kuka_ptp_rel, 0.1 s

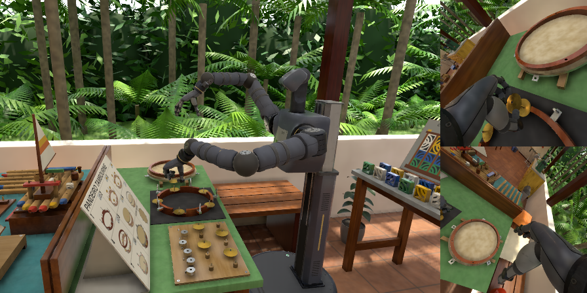R joints -20 133 33 99 110 -58 35, 549 -309 328, 0 0 -100, 100 0 0, 96, tips 15 -12 123, 21 106 124, 4 106 125, -13 107 122, -28 104 102. L joints 80 22 -85 82 63 -55 30, 632 -2 53, 2 -1 -100, -81 58 -2, 22, tips 16 -21 107, 17 -72 108, 6 -44 67, -10 -41 60, -21 -40 54. Torso joints 610. Base. Camera 652 1300 581, -17 -95 -26, -99 17 4

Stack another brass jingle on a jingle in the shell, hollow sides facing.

R: PTP_REL {A1 0.01, A2 -0.09, A3 -0.02, A4 -0.03, A5 0.00, A6 0.00, A7 -0.08}
L: PTP_REL {A1 -0.11, A2 -0.22, A3 -0.73, A4 -0.39, A5 -0.17, A6 0.75, A7 0.25}
L: GRIP(7.3)
